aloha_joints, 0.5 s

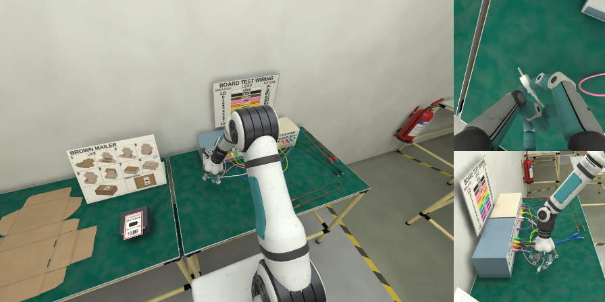R joints 3 42 99 36 36 88, 647 59 954, 15 34 -93, -47 -80 -37, 39, tips 0 28 100, 11 -2 143, 16 22 109, -16 22 108, -11 -1 144. Torso joints 780. Base. Camera 21 160 1731, 69 -24 -68, -32 -95 0
[0.048, 0.739, 1.730, 0.627, 0.625, 1.539, 0.25, 0.000, 0.028, 0.100, 0.011, -0.002, 0.143, 0.016, 0.022, 0.109, -0.016, 0.022, 0.108, -0.011, -0.001, 0.144, 0.780, 0.000, 0.000, 0.000]

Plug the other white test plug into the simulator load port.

[0.019, 0.717, 1.816, 0.730, 0.238, 2.297, 0.25, 0.000, 0.029, 0.100, -0.001, -0.001, 0.135, 0.016, 0.022, 0.109, -0.016, 0.022, 0.108, 0.001, -0.001, 0.136, 0.780, 0.000, 0.000, 0.000]
